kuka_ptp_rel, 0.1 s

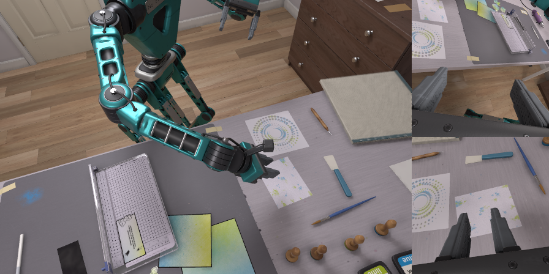R joints 80 49 -85 51 -56 53 -57, 660 -351 895, 51 50 -70, 70 -72 0, 32. L joints 45 25 -24 123 -97 88 10, 388 20 1038, 12 -82 -56, -89 -34 31, 94. Torso joints 141. Camera 702 -733 1555, -32 49 -81, 88 46 -6

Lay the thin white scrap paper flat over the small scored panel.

R: PTP_REL {A1 -1.86, A2 -1.36, A3 0.66, A4 -2.11, A5 0.71, A6 -0.70, A7 -2.05}
R: GRIP(21.6)
